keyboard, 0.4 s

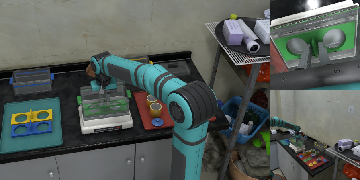R -115 1049 1145, 0 100 -2, -98 0 -22, 18. Base. Camera 1893, 2 65 76, 100 -2 0

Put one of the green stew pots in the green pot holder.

> d2 r19 w1
